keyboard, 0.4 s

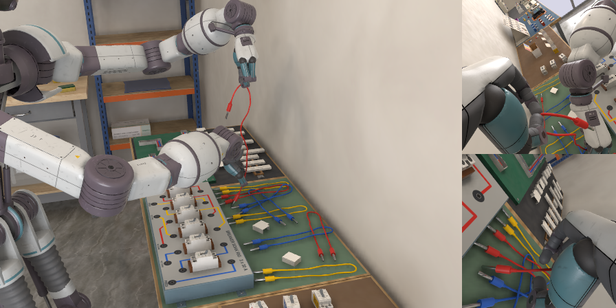R 16 742 1549, 43 89 15, -20 -7 98, 11, tips 24 35 133, 26 80 135, 8 54 92. L 31 420 1574, 0 100 -4, -25 3 97, 0, tips 25 -49 133, 28 -65 135, 8 -56 79. Base. Camera 843, -1 38 92, 100 4 0

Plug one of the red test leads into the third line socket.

R> a4 f8
